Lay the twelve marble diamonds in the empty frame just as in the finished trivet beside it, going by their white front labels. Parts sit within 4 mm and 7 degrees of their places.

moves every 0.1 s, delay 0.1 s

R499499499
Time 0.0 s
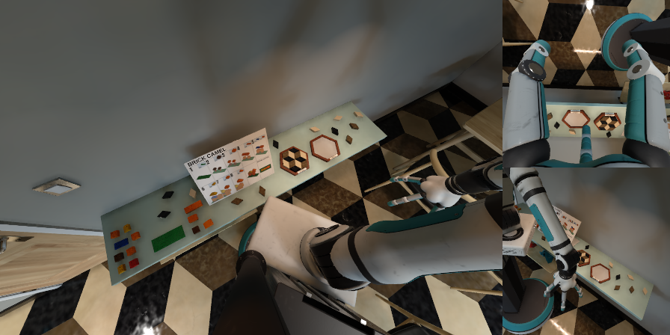C565 R656663291500600500408500540158t500410647i585472647m553573647r447573647l415472647e585535259

Ri502499499l498499499
Ri510497495l490497495
Ri519494489l481494489
Ri518494489l482494489
Ri516495489l484495489
Ri512496491l488496491
Ri507498494l493498494
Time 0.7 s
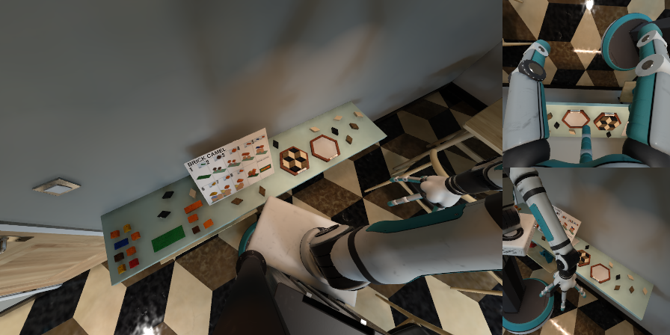C565 R656663291500600500408500540158t500410647i605466636m553573647r447573647l395466636e585535259

Ri504499496l496499496
hold
B502501505
B507504519
B513508537
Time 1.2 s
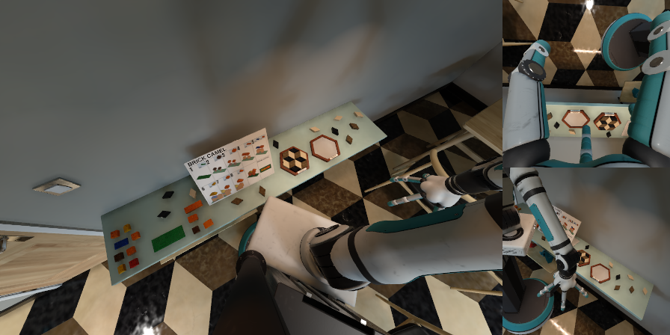C565 R656663291500600500408500540158t500410647i612464629m553573647r447573647l388464629e585535259

R499500502 B518511552
B521513561
B522514562
B520513556
B515510544
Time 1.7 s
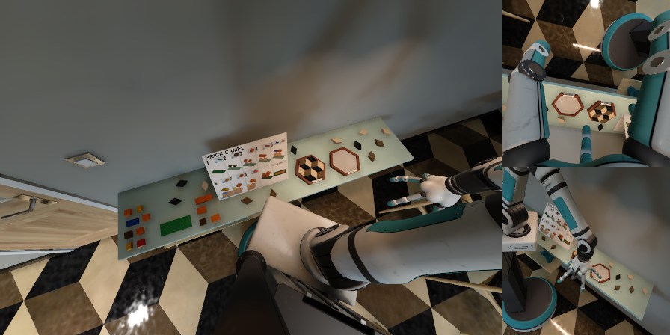C565 R656663291500600500408500540158t500410647i612464629m553573647r447573647l388464629e585535259

B509505527
hold
hold
hold
hold
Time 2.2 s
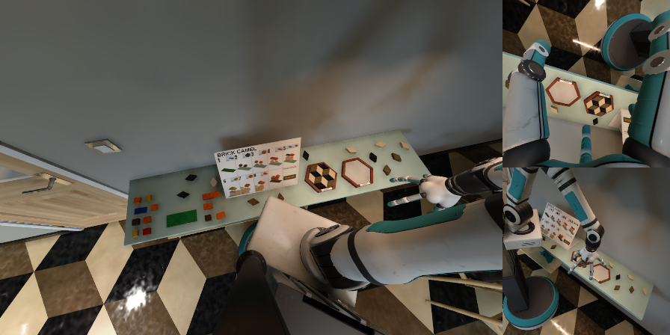C565 R656663290500600500408500540158t500410647i612464629m553573647r447573647l388464629e585535258

hold
hold
hold
hold
R494498502t500501500m499499500r501499500
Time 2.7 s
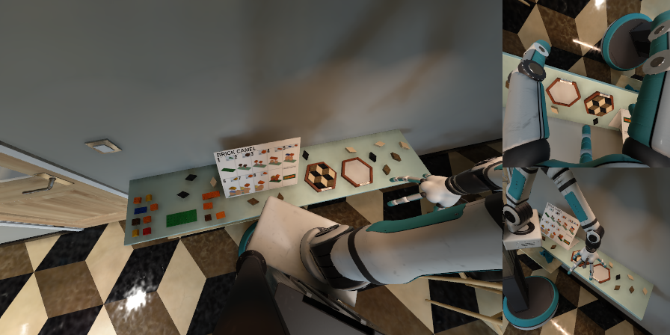C565 R656663291500600500408500540158t500410647i612464629m553573647r447573647l388464629e585535259

R487497506t500505500m497496500r503496500
R479496511500501500500t500508500m496494500r504494500
R472495515500503500500t500510500m495492500r505492500
R462494519500506500500t500510500m494492500r506492500
R455493522500509500500t500508500m494491500r506491500
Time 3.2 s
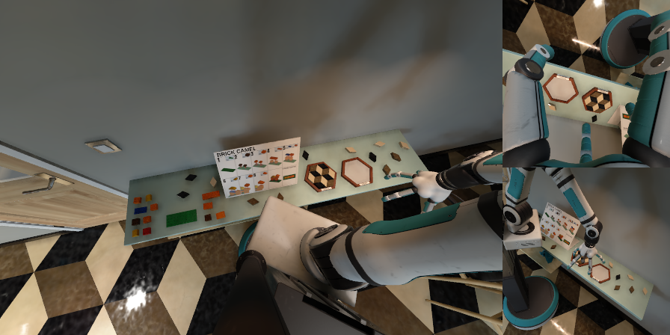C565 R648662296500600500409500542148t500418647i612464629m548566647r452566647l388464629e580533259

R449493525501511500500t500506500m494492500r506492500
R445494527501511500500t500505500m494491500r506491500
R443495526500511501500t500506500m493491500r507491500
R442495523500512501500t500507500m493491500r507491500
R441494519501512501500t500507500m493491500r507491500
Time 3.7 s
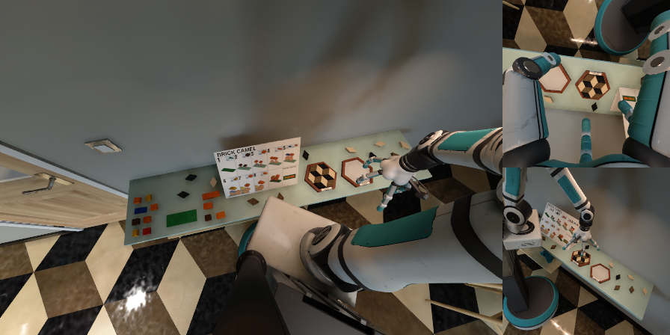C565 R621659309501600500419501558119t500429647i612464629m539553647r461553647l388464629e565529256

R439493516501511501500t500508500m494491500r507491500
R438492513501511501500t500508500m493491500r507491500
R438492511500511501500t500508500m493491500r507491500
R439491509500512501500t500508500m493490497r507490497
R439492508500512502500t500509500m493490493r507490493
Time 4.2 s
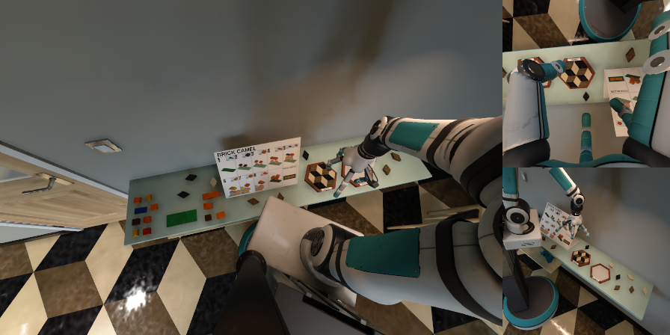C565 R588655318501600500433501574090t500441647i612464629m529541647r471540647l388464629e555528247

R438495506501511502500t500510500m493490489r507490489
R438500505501511501500t500511499
R438507502500511501500t500511494m498497494r502497494
R440515500500512502500t500511491m498498496r502498496
R444524497500512502500t500511488
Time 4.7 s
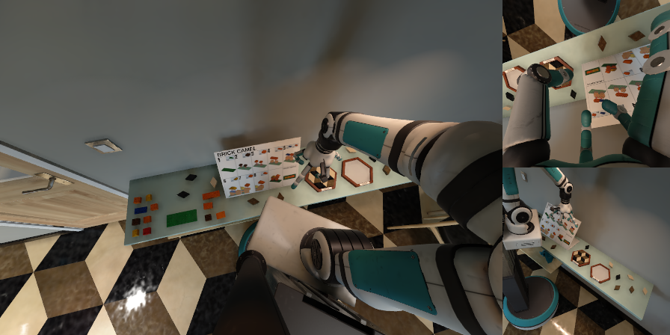C565 R558654322502600500449501586060t500455646i612464629m520528636r480528636l388464629e554528242

R448532493500511502500t500509495m498497498r502497498
R453540490500511501500t500509498i499500502m495492495r505492495l501500502
R460543489500511501500t500498501i501500500m500500499r500500499l499500500
R475532492501508502500t500499496
R491514496
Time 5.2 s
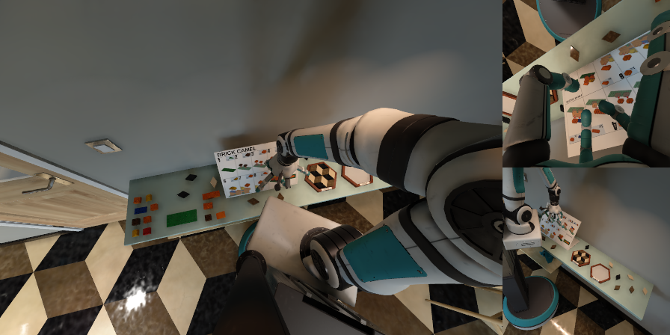C565 R528672318502600500470501595040t500470636i613463629m516522631r484522631l387463629e549529259

hold
hold
Ri499500500l501500500
hold
R500500500
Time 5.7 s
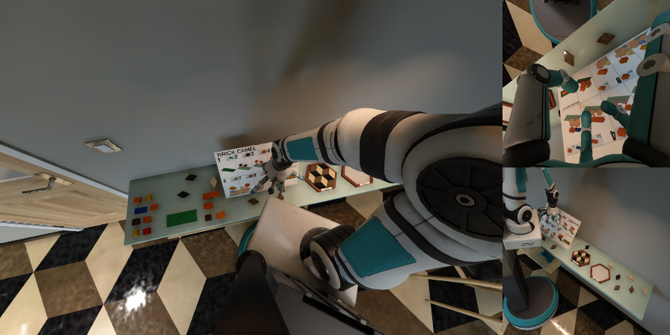C565 R526676317500600501473499596048t500468632i613464629m519526632r481526632l387464629e547530262

R500504503
R500510507i501500500l499500500
R497519510499501500500i500500501l500500501
R494526511499502500500i500500501l500500501
R488535505500504500500
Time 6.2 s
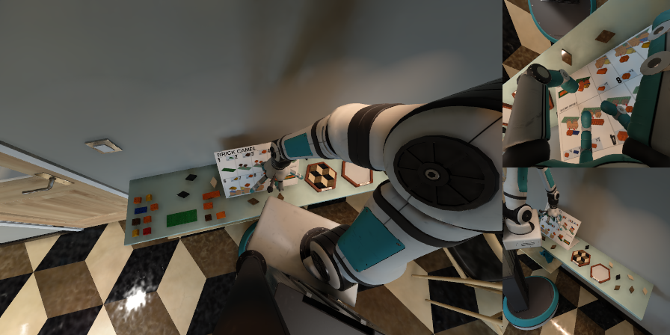C565 R525680320500600500474500596048t500468632i614463628m519526632r481526632l386463628e545532269

R483541497501505500500
R478543488500505500500
R475541483500505500500i501499498l499499498
R474539478501505500500
R473537475501505501500i502499498l498499498
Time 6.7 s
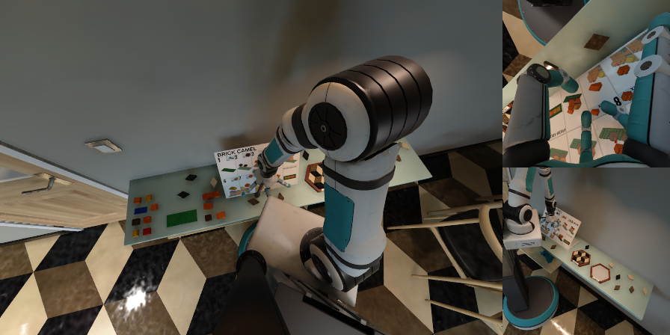C565 R515702317501600499482501598048t500468632i611464631m519526632r481526632l389464631e531543288

R474533475500505501500i504499496l496499496
R477528478500505501500i504499496l496499496
R482521482500504501500
R488514487500503500500
R494507493i503499497l497499497
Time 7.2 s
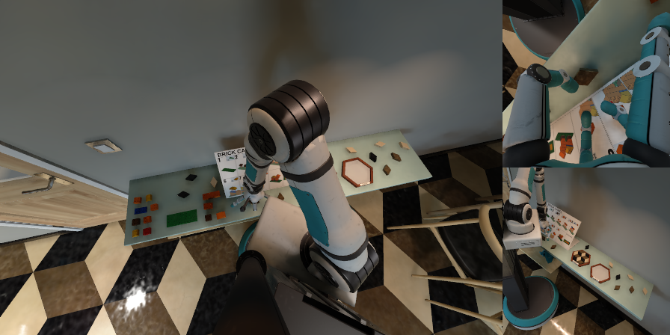C565 R502719306500600499491501600048t500468632i611464631m519526632r481526632l389464631e513556294

hold
hold
hold
hold
hold
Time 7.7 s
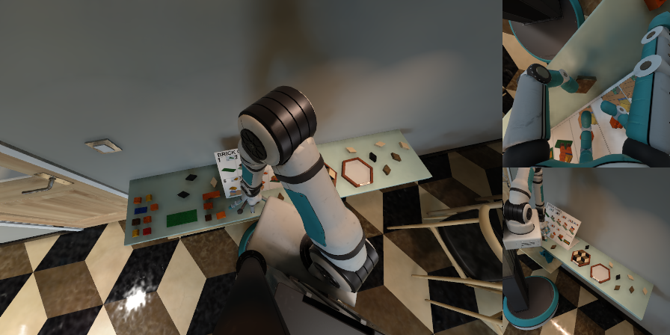C565 R500721305501600499492501600048t500468632i612464630m519526632r481526632l389464630e510557294

R501498499
hold
hold
hold
R506506500501499501500
R511512501501498501500
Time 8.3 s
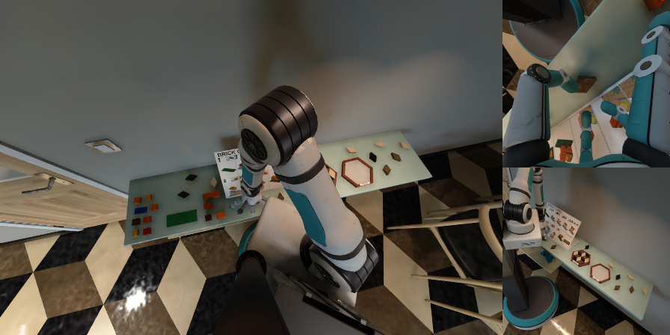C565 R500720304501600499492501600048t500468632i612464630m519526632r481526632l388464630e511557293

R509516501
R503516501
R500513500500499500500
R500509500
hold
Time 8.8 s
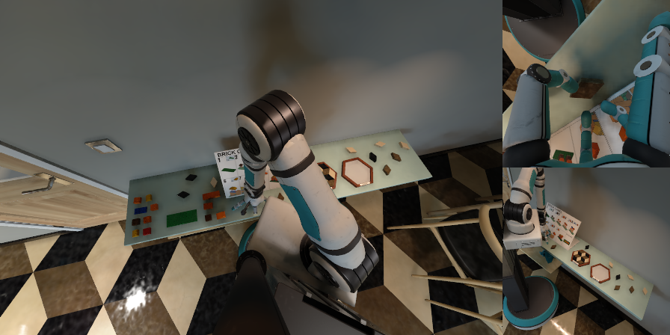C565 R503728305500600500490500600048t500468632i612464630m519526632r481526632l388464630e508564299

hold
R501499499
hold
R500500499
R500503497
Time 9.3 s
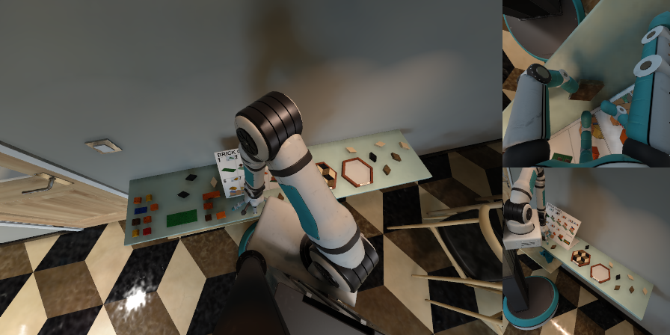C565 R503729305500600500489500599048t500468632i612464630m519526632r481526632l388464630e508565300

R500505496
R500507497
R500507499500501500500
R500505499
R500502500
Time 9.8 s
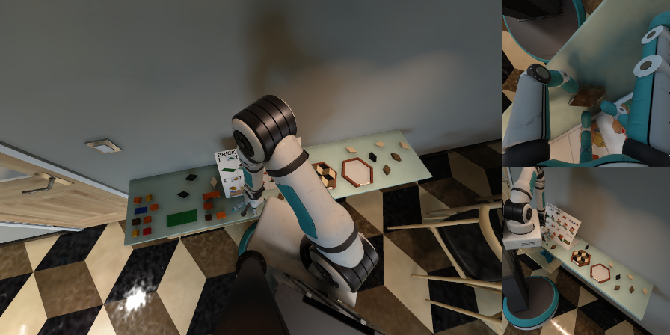C565 R503732304500600500490500599048t500468632i612464630m519526632r481526632l388464630e506568301

hold
hold
Rt500501500i501500499m499499500r501499500l499500499
Rt500504500m497496500r503496500
hold
Rm497496500r502496500
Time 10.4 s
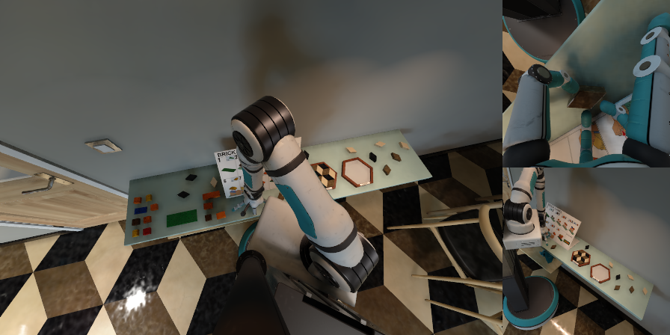C565 R503733304500600500490500600043t500470632i611464631m517524632r483524632l389464631e506569301

Rm497496500r502496500
Rt500502500m497496500r502496500
Rt500505500m497496500r503496500
Rm497496500r503496500
Rt500499500m499498500r501499500
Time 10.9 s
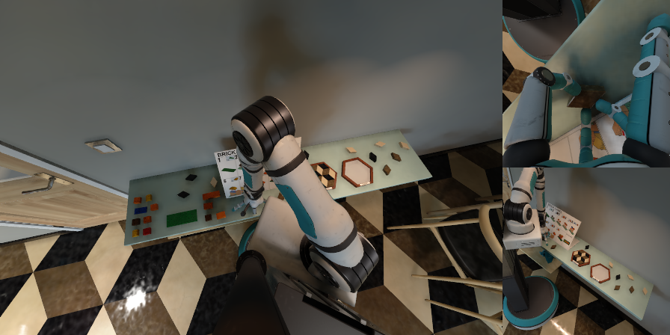C565 R503733304500600500490500600033t500474632i610464631m514519633r486519632l390464631e506569301

R501500499t500504497i501499499m498496497r503497497l499499499
Rt500508494i498500501m495493494r505494494l502500501
Rt500512492i495501504m493491492r507491493l505501504
Ri494502505r506491493l506502505
Rt500513492i494502505m492490492l506502505
Ri494502505l506502505
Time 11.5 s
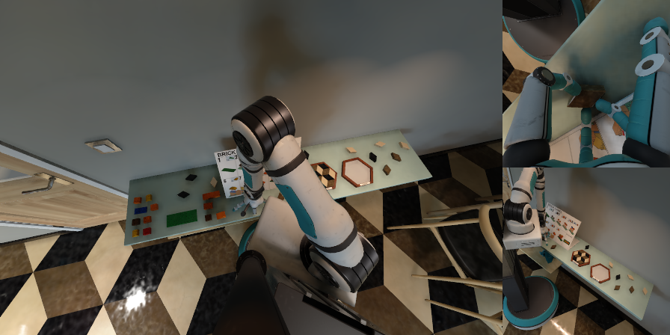C565 R503733304500600500490500600032t500474632i607465634m514519633r486519632l393465635e506569301

Ri494502504l506502504
hold
R501499499
R501493499i495502503l504502503
R501486500i494502503l506502503
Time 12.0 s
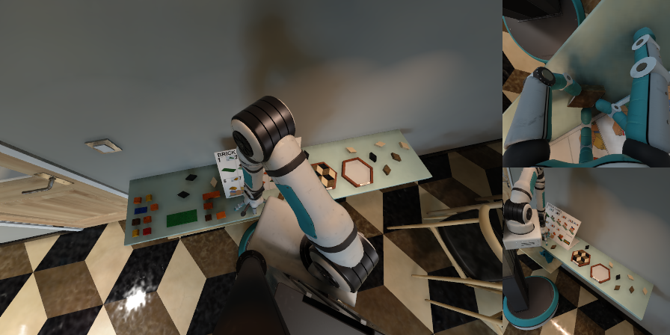C565 R503733304500600500490500600032t500474633i599468640m514519633r486519632l401467640e506569301

R505478502
R512472505i495502502l502501501
R525469510i495502502l503501502
R536470516l504502502
R546474521l503501501
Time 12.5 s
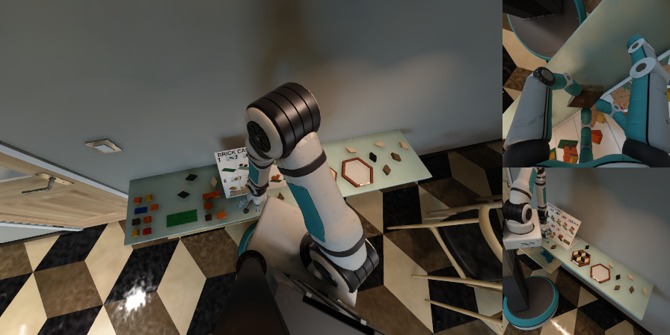C565 R508721307500600500490500600032t500474633i591470644m514519633r486519632l406469643e515557298

R551477524
R554479525l501500500
R556481525
R558485524
R559488522
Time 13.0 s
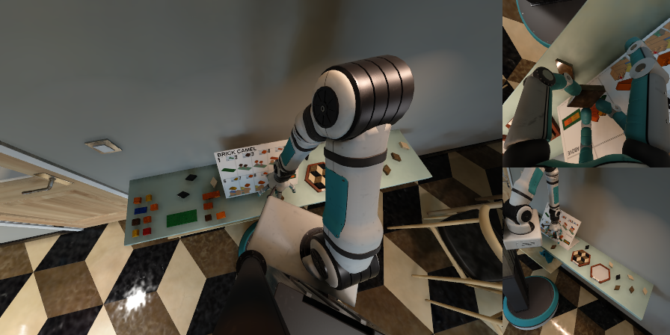C565 R535709319499600500490500600032t500474633i589471645m514519633r486519632l410471645e541547298

R560491519
R562495516
R563502511
R563508507
R562512507
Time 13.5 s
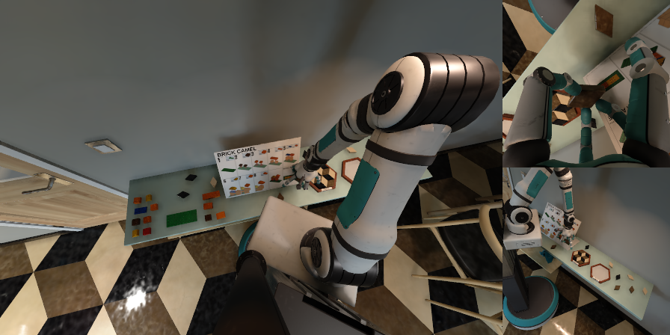C565 R566706329499600500490500600032t500474633i589471645m514519633r486519632l411471645e563546298

R561513512500499499500
R559513519500496499500
R557512525500493499500
R554511530500486499500
R553510533501479499500
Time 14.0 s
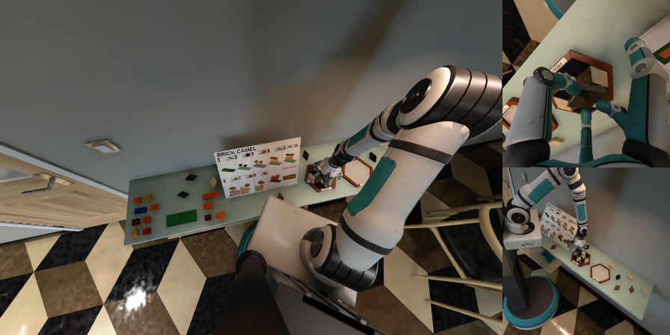C565 R598713337499600500485500599032t500474633i589471645m514519633r486519632l411471645e582556303

R554508531501476499500
R556507528501475499500
R557506525500475499500
R556506522500476499500
R550505518501477500500r505490494
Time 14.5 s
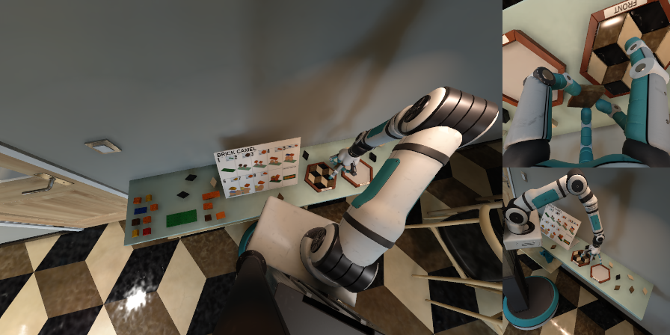C565 R627718353499600500445500583032t500474633i589471645m514519633r486519632l411471645e596570307

R543503514501478500500
R532502510501483499500
R522501506500489499500
R511500503500495499500
hold
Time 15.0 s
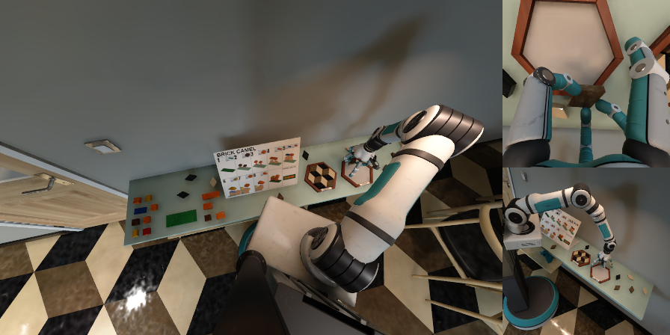C565 R647720360499600500420500560032t500474633i589471645m513519633r486519633l411471645e605581307

hold
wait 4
R499499499
hold
hold
hold
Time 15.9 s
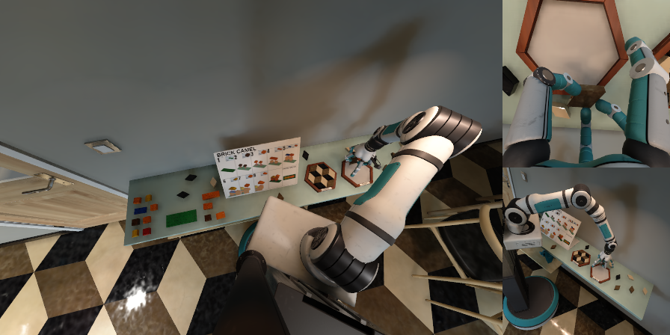C565 R648720361500600500419500559032t500474633i589471645m513519633r486519633l411471645e605582307

R497503497500499500500
R495508496
R496512497500499500500
R498512498
R499512499
R500511499
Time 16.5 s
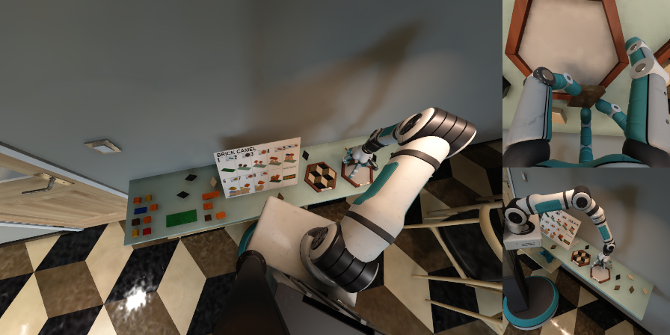C565 R647725360500600500419500558032t500474633i589471645m513519633r486519633l411471645e606584308

R500508499
R500506499
R499503500
Rt500510494m495492494r505493495
R499499500t500503498m498497498r502497498
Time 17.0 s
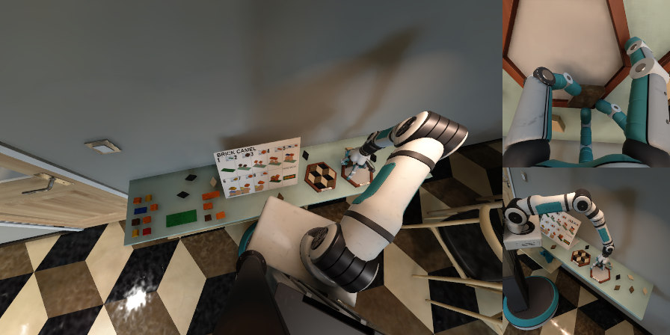C565 R647730360500600500419500558032t500474633i589471645m513519633r486519633l411471645e606588309

Rt500499500m500501500r499500500
Rr499501500
Rt500499500m501501500
Rt500498500m501502500r499502500
R499500499t500496500i501500499m503503500r498503500l498500499
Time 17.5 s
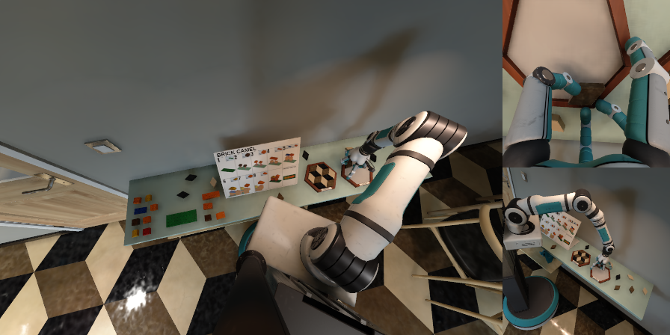C565 R647730360500600500419500558033t500473633i589471645m513520633r485519633l411471645e606588310

Rt500494501i508497496m505506500r496506500l491497495
Rt500496500i518494490l484495491
R500499499i518494489l484495490
Ri514496490r499502500l486496490
Rl491497493
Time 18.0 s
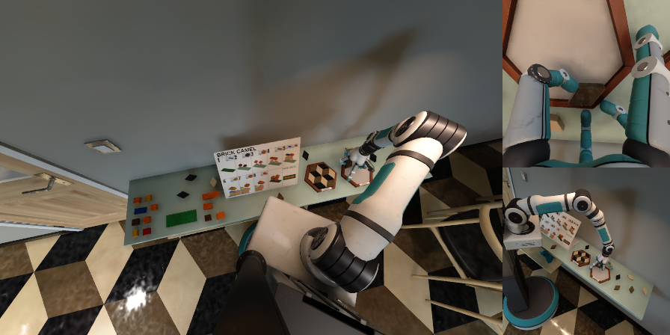C565 R647730360500600500419500558046t500468633i601467639m518525633r482524633l400467639e606588310

Rl494498495
Rl497499497
Ri504499496
R500498499
R500492499
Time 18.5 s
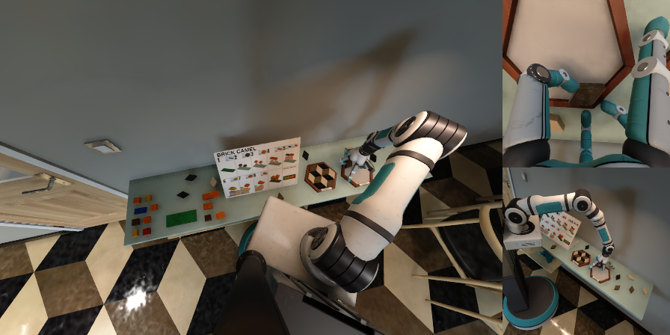C565 R647730360500600500419500558048t500468633i609465633m519526633r481526633l388464630e606588310

R498485498501499500500
R492478496501497500500
R484473492500494501500
R473470488500490500500
R462469484500487500500
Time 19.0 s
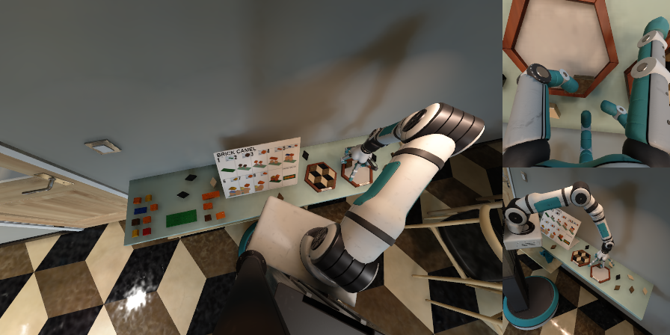C565 R642720358500600501415499553048t500468633i609465633m519526633r481526633l388464630e603579307

R453468480500485500500
R449468478500485500500
R447469477499485501500
R447470477499485501500
R447471478500485501500
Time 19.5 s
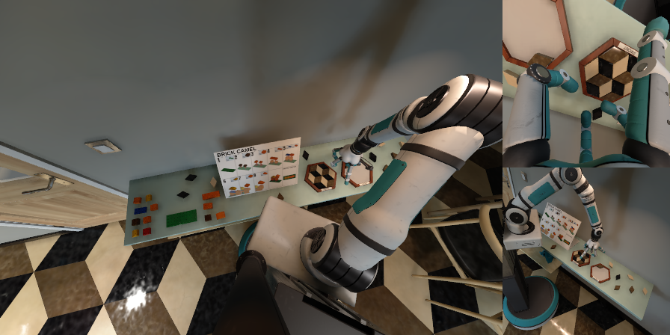C565 R616703348500600501404500528048t500468633i609465633m519526633r481526633l388464630e589557300

R447471477500485500500
R447471477500486500500
R447471477500486501500
R447472477499485501500
R447472477499485501500
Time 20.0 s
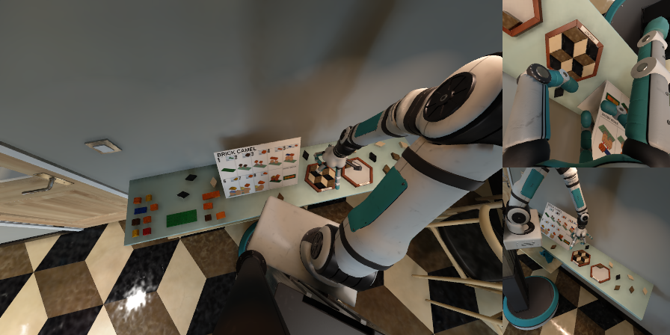C565 R588688336500600501400500500048t500468633i609465633m519526633r481526633l388464630e571540286

R447471478500485501500
R446471478500485501500
R445473479499486501500
R444475482499486501500
R441481486500485501500
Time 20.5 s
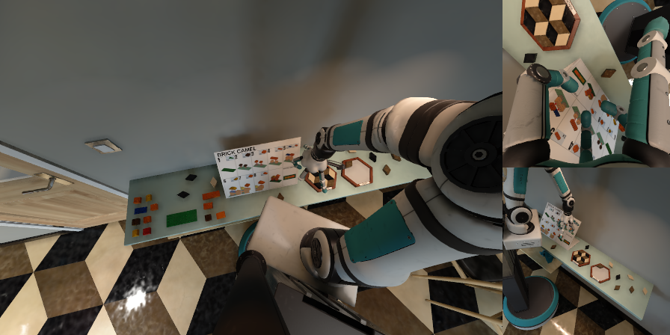C565 R559673325501600501404501473048t500468633i609465633m519526633r481526633l388464630e556530265

R439489488500485501500
R438495487499485501500
R438497485499485501500
R438498483499485502500
R437500482500486502500
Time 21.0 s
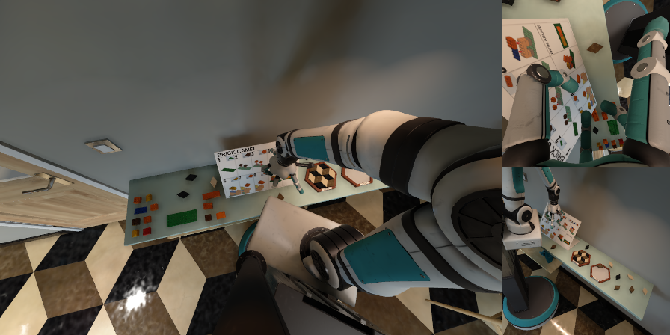C565 R529669318501600501413501450048t500468633i609465633m519526633r481526633l388464630e550528256

R437502483500486501500
R437503485500485501500
R437507487499485501500
R437511489499485501500
R437516492499486501500
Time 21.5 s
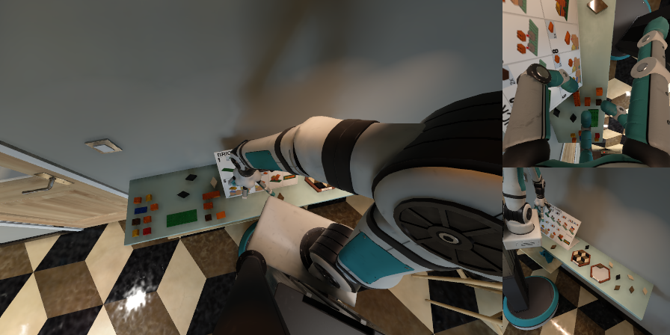C565 R493672309501600501432501426048t500468633i609465633m519526633r481526633l388464630e540530260

R438520495500486502500
R440524499500485502500
R441527501500485501500
R442531504500485501500
R444533506500485501500
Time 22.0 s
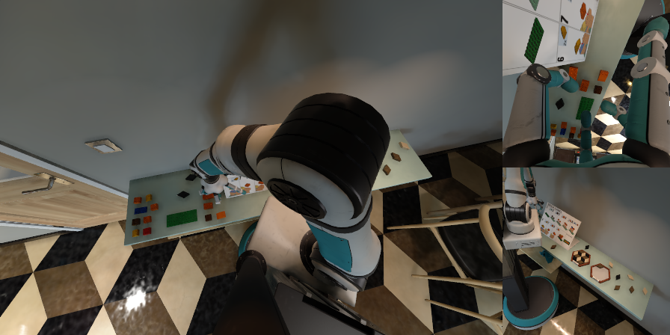C565 R464682307501600501453501412048t500468633i609465633m519526633r481526633l388464630e517540270

R445535507500486501500
R446535508500486501500
R446535508500485501500
R446535508500485501500
R446536508500485501500
